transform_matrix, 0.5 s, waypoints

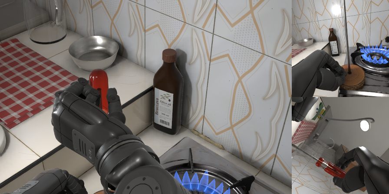R 716 140 278, 87 48 -2, -48 87 3, 17, tips 16 31 124, 24 63 125, 7 63 126, -10 43 56, -22 41 51. L 690 167 31, 49 -42 -76, -87 -32 -38, 0, tips 14 -42 123, 22 -51 126, 4 -50 125, -13 -51 122, -28 -53 109. Base. Camera 387 -188 626, 63 47 -61, 60 -80 0
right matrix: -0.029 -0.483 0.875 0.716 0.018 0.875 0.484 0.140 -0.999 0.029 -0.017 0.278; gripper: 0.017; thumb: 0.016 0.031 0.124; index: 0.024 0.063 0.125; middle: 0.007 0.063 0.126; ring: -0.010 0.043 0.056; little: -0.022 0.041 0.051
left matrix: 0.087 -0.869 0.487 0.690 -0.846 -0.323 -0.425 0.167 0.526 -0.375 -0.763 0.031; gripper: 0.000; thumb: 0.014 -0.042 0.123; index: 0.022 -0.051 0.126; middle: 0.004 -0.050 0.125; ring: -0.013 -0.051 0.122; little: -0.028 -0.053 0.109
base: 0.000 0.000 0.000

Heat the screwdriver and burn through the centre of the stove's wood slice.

right matrix: -0.028 -0.483 0.875 0.716 0.018 0.875 0.484 0.140 -0.999 0.029 -0.016 0.273; gripper: 0.002; thumb: 0.018 0.056 0.115; index: 0.021 0.050 0.121; middle: 0.006 0.050 0.120
left matrix: 0.091 -0.871 0.482 0.689 -0.846 -0.323 -0.424 0.167 0.526 -0.369 -0.766 0.027; thumb: 0.014 -0.044 0.123; index: 0.021 -0.048 0.125
